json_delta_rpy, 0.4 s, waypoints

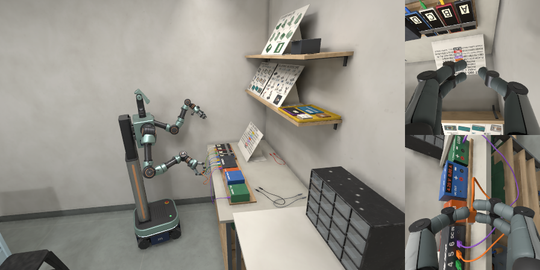R 442 -492 905, 52 -75 -40, -54 8 -84, 5, tips 0 -12 128, 12 9 130, -12 10 131. L 677 91 1197, 66 -28 -69, 46 89 8, 18, tips 0 18 145, 12 -17 146, -12 -17 147. Base. Camera 18 -1937 1800, 27 90 -35, 95 -32 -8

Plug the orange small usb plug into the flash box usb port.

{"right": {"position": {"x": 39.7, "y": -19.1, "z": -12.2}, "rotation": {"roll": 21.4, "pitch": 1.5, "yaw": -13.1}, "grip": 0.00, "thumb": {"thumb_x": 0.0, "thumb_y": 10.3, "thumb_z": -6.0}, "index": {"index_x": 0.0, "index_y": -8.3, "index_z": -4.5}, "middle": {"middle_x": 0.0, "middle_y": -10.0, "middle_z": -5.8}}, "left": {"position": {"x": -0.4, "y": 0.0, "z": 0.2}, "thumb": {"thumb_x": 0.0, "thumb_y": 0.3, "thumb_z": 0.0}, "index": {"index_x": 0.0, "index_y": -0.9, "index_z": 0.3}, "middle": {"middle_x": 0.0, "middle_y": -0.2, "middle_z": -0.1}}, "base": {"forward": -0.1, "left": -0.2, "turn_left": 0.0}}
